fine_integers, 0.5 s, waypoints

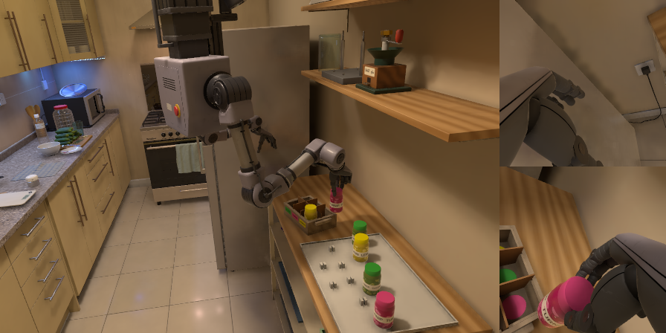R 467 -272 1039, 0 -1 -100, 89 46 0, 41, tips 15 19 124, 23 75 126, 5 74 125, -12 42 56, -28 40 51. L 592 425 1005, 0 0 -100, -100 0 0, 96, tips 15 12 123, 26 -105 124, 5 -106 125, -16 -106 122, -40 -102 103. Base. Camera -487 -1196 1699, 47 80 -38, 85 -53 -6
46656,-27205,103900,16349,26761,-142,4065,1463,1883,12433,2301,7505,12558,500,7392,12536,-1173,4246,5620,-2762,3959,5110,59232,42462,100506,22214,-22211,-6,9600,1501,1198,12309,2592,-10542,12444,500,-10619,12530,-1612,-10634,12168,-3972,-10202,10319,0,0,0

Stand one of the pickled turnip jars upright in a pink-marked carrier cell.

43779,-22576,104926,14142,28069,32,2612,1975,6168,10808,2104,5129,11942,500,5130,11709,-1162,4251,5613,-2739,3967,5102,59268,42467,100501,22218,-22209,0,9600,1500,1194,12310,2592,-10540,12445,500,-10616,12531,-1612,-10633,12168,-3972,-10201,10319,-24,0,1
